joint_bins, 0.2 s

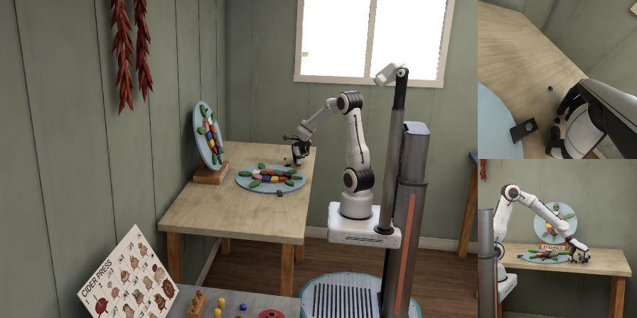R joints 54 12 116 -44 25 48, 384 -495 -1, 0 1 -100, 24 -97 -1, 15, tips 24 41 154, 25 92 156, 8 61 105, -15 57 94, -30 56 85. Torso joints 377. Base. Camera 212 2207 1032, 17 -92 -35, -98 -19 1

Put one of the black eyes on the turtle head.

128 129 128 125 126 132 27 128 128 128 128 128 128 128 128 128 128 128 128 128 128 128 128 128 128 128
